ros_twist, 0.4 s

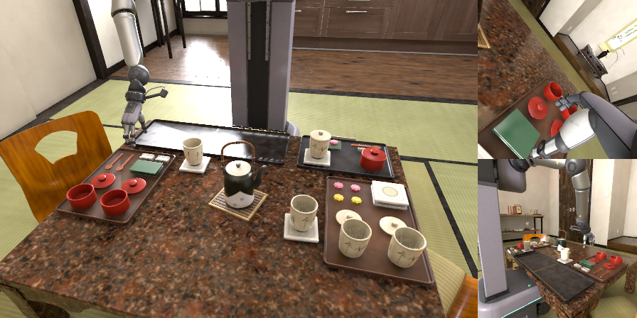R 449 -300 476, 0 0 -100, 100 1 0, 76, tips 13 -5 105, 20 84 105, 5 84 105, -9 34 55. Base. Camera 1190 265 996, -78 -23 -58, -26 96 -3

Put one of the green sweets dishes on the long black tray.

twist: {linear: {x: 0.000, y: -0.001, z: -0.103}, angular: {x: 0.00, y: 0.00, z: 0.00}}
gripper: {position: 0.076}
thumb: {thumb_x: 0.000, thumb_y: 0.000, thumb_z: 0.000}
index: {index_x: 0.000, index_y: 0.000, index_z: 0.000}
middle: {middle_x: 0.000, middle_y: 0.000, middle_z: 0.000}
ring: {ring_x: 0.000, ring_y: 0.000, ring_z: 0.000}
cmd_vel: {linear: {x: 0.000, y: 0.000}, angular: {z: 0.000}}
